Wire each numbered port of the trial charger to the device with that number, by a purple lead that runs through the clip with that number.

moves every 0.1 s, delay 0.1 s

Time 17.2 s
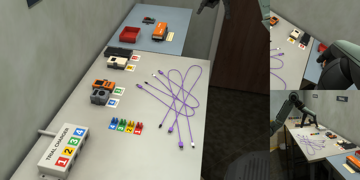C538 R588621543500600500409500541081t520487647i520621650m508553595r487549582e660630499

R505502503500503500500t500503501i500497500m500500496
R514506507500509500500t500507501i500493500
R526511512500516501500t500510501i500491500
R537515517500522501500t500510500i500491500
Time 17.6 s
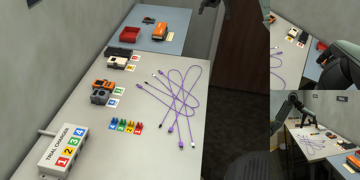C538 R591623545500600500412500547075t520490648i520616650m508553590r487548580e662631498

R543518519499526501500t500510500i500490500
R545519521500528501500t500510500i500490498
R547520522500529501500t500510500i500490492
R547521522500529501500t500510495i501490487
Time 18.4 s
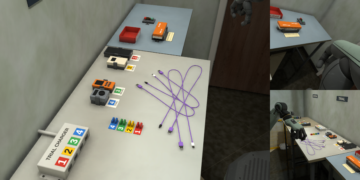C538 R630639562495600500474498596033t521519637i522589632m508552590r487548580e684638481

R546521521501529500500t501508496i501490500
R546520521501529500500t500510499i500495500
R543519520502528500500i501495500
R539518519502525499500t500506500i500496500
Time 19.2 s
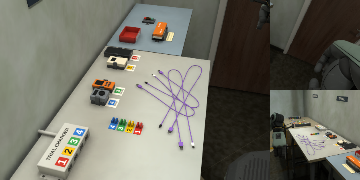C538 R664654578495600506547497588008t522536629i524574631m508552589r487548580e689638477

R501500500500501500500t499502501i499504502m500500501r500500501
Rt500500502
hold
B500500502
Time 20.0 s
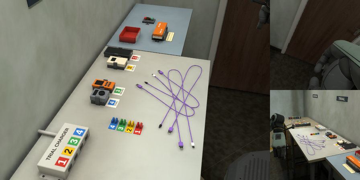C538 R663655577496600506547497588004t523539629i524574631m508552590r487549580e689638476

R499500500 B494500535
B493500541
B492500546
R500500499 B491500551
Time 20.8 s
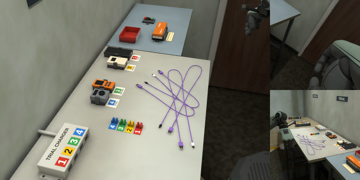C538 R640655559494600505522496598004t523539629i524574631m508552590r487549580e693638468

B489499566
B488499567
B488499567
R500499500 B489499566
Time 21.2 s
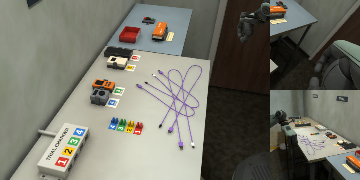C538 R627655541493600504502496600004t523539629i524574631m508552590r487549580e697638463

B489499564
B489499562
B490499559
B491499555
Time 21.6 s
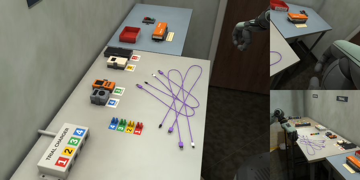C538 R618655522493600502482496598004t523539629i524574631m508552590r487549580e702638460

B491499551
B492499546
B493500540
B494500535
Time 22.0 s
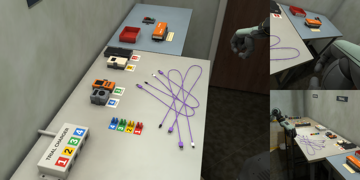C538 R614655505493600501466496594004t523539629i524574631m508552590r487549580e707638457

B495500529
R500500501 B496500522
B498500515
R500500501 B499500508
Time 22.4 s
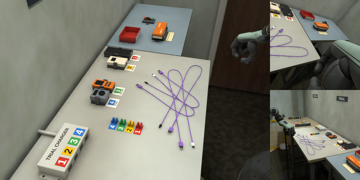C538 R613655496492600501458496591004t523539629i524574631m508552590r487549580e709638456

B501500503
B506500500
B513500499
R499501499 B519500500
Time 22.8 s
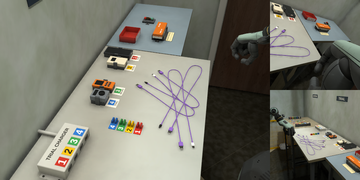C538 R612654494492600500457496590004t523539629i524574631m508552590r487549580e709638456

B525500500
B532500500
B537500500
B542500500
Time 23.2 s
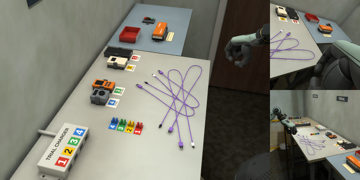C538 R603655489492600500457496590004t523539629i524574631m508552590r487549580e700638450

B547500499
B551500499
B555500499
B558500499
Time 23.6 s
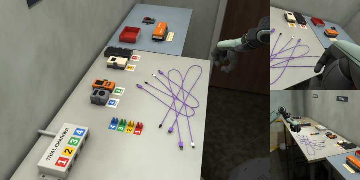C538 R586655479492600500457496590004t523539629i524574631m508552590r487549580e682638440

B560500498
B562500498
B563500498
B564500498
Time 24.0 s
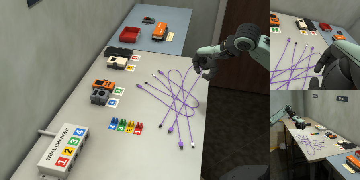C538 R563655466492600500458496590004t523539629i524574631m508552590r487549580e659638426

B563500498
B562500498
B561500498
B559500498
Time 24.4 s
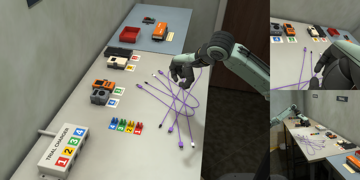C538 R539655452493600500458496591004t523539629i524574631m508552590r487549580e635638412

B555500498
B552500499
B548500499
B543500499
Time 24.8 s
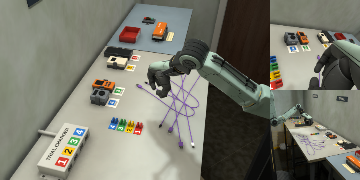C538 R517655440493600500458496591004t523539629i524574631m508552590r487549580e614638400

B538500499
B533500499
B527500499
B521500499
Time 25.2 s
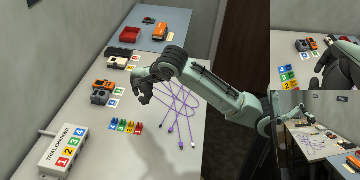C538 R502655432493600501459496591004t523539629i524574631m508552590r487549580e599638391

B514500499
B508500500
hold
hold
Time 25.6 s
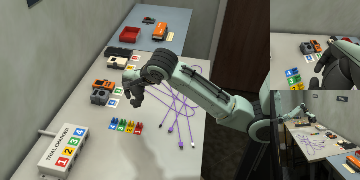C538 R496655428493600501459496591004t523539629i524574631m508552590r487549580e593638388

hold
hold
hold
R502504510500506500500
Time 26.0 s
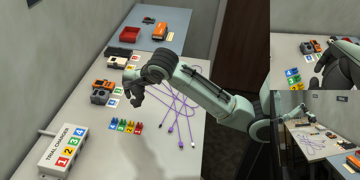C538 R497655429492600500459496591004t523539629i524574631m508552590r487549580e593638388

R505509523500514501500
R507515537500522501500
R509520548501527501500
R510522553502530501500
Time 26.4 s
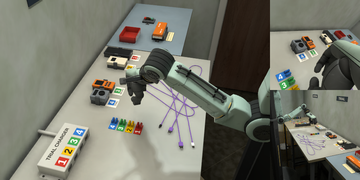C538 R498659438492600502477497597005t523539629i524574631m508552590r487549580e590638389

R510521554502532501500
R510521554502533501500
R510522554502532500500
R509521552502531500500
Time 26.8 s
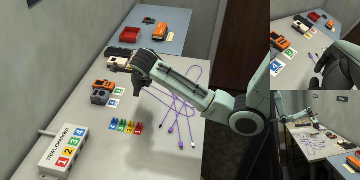C538 R503668462492599507525495597005t523539629i524574631m508552590r487549580e580636394

R508520550502530500500
R508519546502527500500
R507517542502525500500
R506517534502521500500
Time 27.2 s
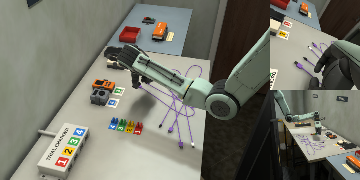C538 R507678484496599511564494576005t523539629i524574631m508552590r487549580e566631406

R504518523502514500500
R503517512501508500500
R501509504
hold
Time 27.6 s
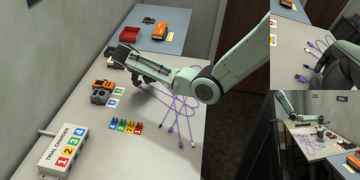C538 R509686495499599514580493559005t523539629i524574631m508552590r487549580e558626415

hold
hold
R494506497500499500500
R490512494500498500500
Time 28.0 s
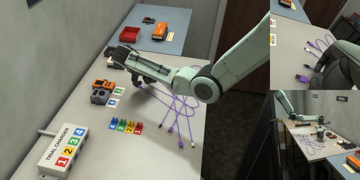C538 R509686495499599514581493559005t523539629i524574631m508552590r487549580e557625416

R492512495
R497509498
R500505500
hold
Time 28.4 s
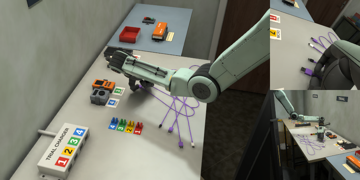C538 R506691494499599514580493560005t523539629i524574631m508552590r487549580e556625415

hold
hold
R500500500
R500501500
hold
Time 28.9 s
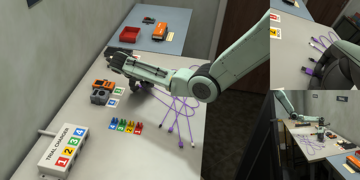C538 R507691494498599514580493560005t523539629i524574631m508552590r487549580e556625415

hold
hold
R500501500
hold
R500501500
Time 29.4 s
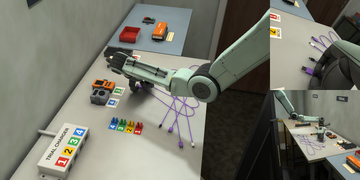C538 R507692494498599514580493560005t523539629i524574631m508552590r487549580e556625416

hold
hold
hold
hold
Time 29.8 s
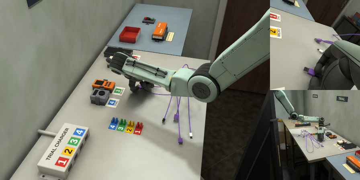C538 R506692494498599514580493560005t523539629i524574631m508552590r487549580e555624416

Rt500501500i500499500
Rt500505500i501496500
Rt500506500i501495500
Ri501495500
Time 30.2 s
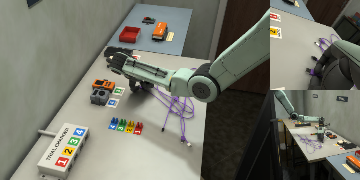C538 R506692494498599514580493560000t523542629i524571631m508552590r487549580e555624416

Ri500495500
Rt499502500i500495500
Rt499503500i500495500
Rt500504500
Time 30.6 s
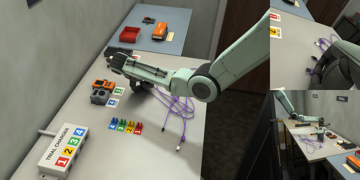C538 R506692494498599514580493560000t522546629i525565631m508552589r487549580e555624416

Rt500504500
Rt501502499i501497498r500500499
Ri501496498m500500497r500500497
Rm500500496r500500496
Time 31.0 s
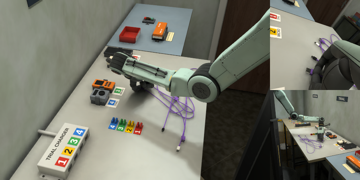C538 R506692494498599514580493560000t522548629i525564631m508552589r487549579e555624416

Rt500502499m500500496r500500496
Rm500500496r500501497
hold
hold
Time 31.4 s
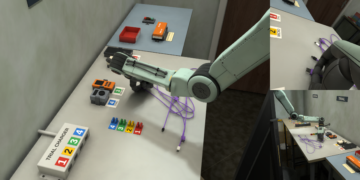C538 R506692494498599514580493560000t522548629i525563631m508552584r487549574e555624416

Rt500502499i500498499m500500499r500500499
hold
hold
hold
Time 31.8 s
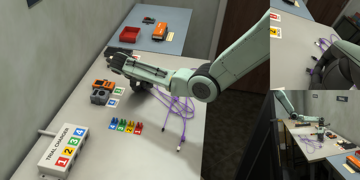C538 R506692494498599514580493560000t522548629i525563631m508552582r487549573e555624416

Rt501501499i501499499
hold
Rt500501499
hold
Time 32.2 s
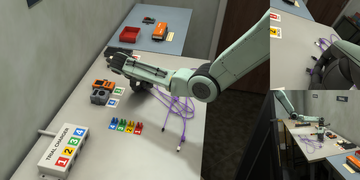C538 R506692494498599514580493560000t522547628i526563631m508552582r487549573e555624416

hold
R500492500
R500484500t500500499i500501499m500500501r500500501
R500479500t500496500i499506500m500500504r500499504
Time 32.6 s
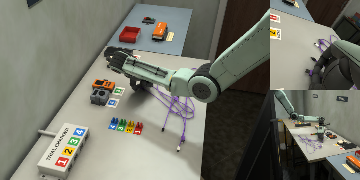C538 R506690494498599514580493560000t522547628i526563631m508552582r487549573e556625415

R501478499t500492500i499510500m500500507r500499506
R500481500i498509500
R500486500r500500503
R500492500500500500500i499501500
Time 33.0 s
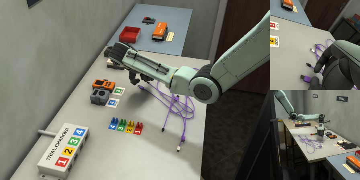C538 R506681494498599514580493560004t522540628i524573630m508552589r487548579e556625415

hold
hold
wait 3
Re500494500
Re500488500
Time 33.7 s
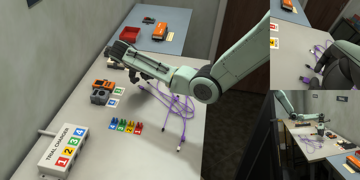C538 R507680494498599514580493560005t522539628i524573631m508552589r487548580e557625415

R500501500e500484500
Re500482500
Re499481501
Re499481501
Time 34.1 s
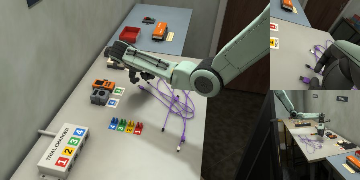C538 R507680494498599514580493560005t522539628i524573631m508552589r487548580e556619415

R500499500e499482501
Re499484501
Re499488501
hold
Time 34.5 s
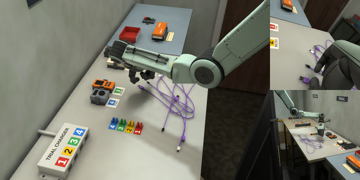C538 R507680494498599514580493560005t522539628i524573631m508552589r487548580e555611416

hold
hold
hold
B500500499
B497500494
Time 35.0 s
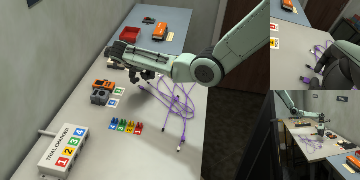C538 R506680494498599514579493560005t522539628i524573631m508552589r487548580e555609416

B492500484
B486500472
R502499502 B481501462
R503499502 B477501454
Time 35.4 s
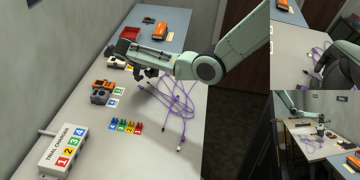C538 R513680500499599514582493557005t522539628i524573631m508552589r487548580e559609420

B474501448
B472501443
B470502439
B470502438
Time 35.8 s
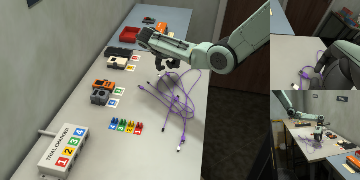C538 R542680520501599514590493543005t522539628i524573631m508552589r487548580e574610433

B470502440
B471502444
B474501448
B477501455
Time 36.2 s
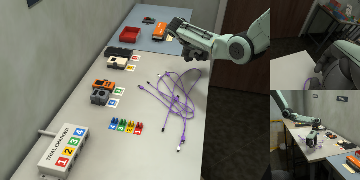C538 R578680537503599513597493525005t522539628i524573631m508552589r487548580e593610446

B481501461
B486501471
B491501482
R498500499 B495500493
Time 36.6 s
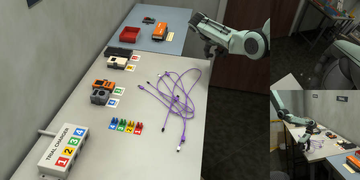C538 R603680544505599513599493514005t522539628i524573631m508552589r487548580e607610452

R497500499 B494500502
B485500511
B472500521
B461499530
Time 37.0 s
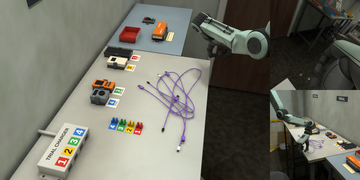C538 R606680544506599513599493513005t522539628i524573631m508552589r487548580e611609452

B453499536
R502499499 B448498538
B446498540
B446498539
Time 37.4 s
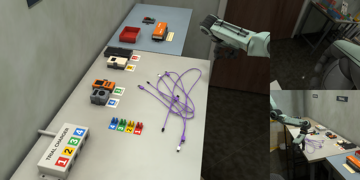C538 R613680539504599513597493523005t522539628i524573631m508552589r487548580e626610449

B449498536
B455499532
B464499525
B475499519
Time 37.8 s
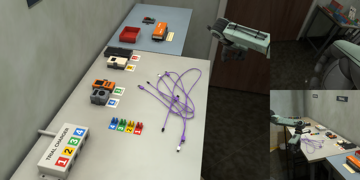C538 R621680535502599514594493534005t522539628i524573631m508552589r487548580e644610447

B486500511
R497501500
hold
R500500500
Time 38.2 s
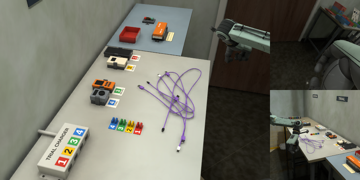C538 R623680534502599514592493538005t522539628i524573631m508552589r487548580e650610446

hold
hold
hold
hold
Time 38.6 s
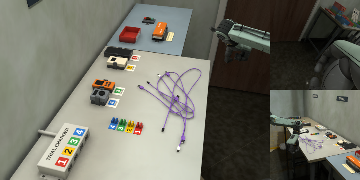C538 R623680534502599514592493538005t522539628i524573631m508552589r487548580e650610446

hold
R494500492500494500500
R488499483500488500500
R482499472500480500500
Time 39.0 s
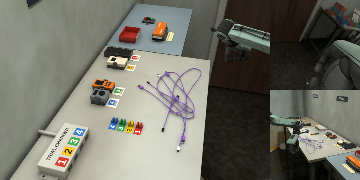C538 R622680533501599514591493541005t522539628i524573631m508552589r487548580e650611445

R475499463500474500500
R471499458500471500500
R470499459500470501500
R470500459500469501500
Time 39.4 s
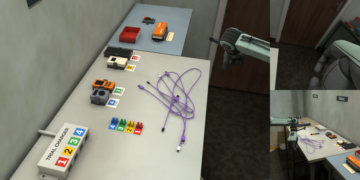C538 R611679518497599513571493570005t522539628i524573631m508552589r487548580e658618429

R470499458500469501500
R469499458500470501500
R468499458500469501500
R469499459499469500500
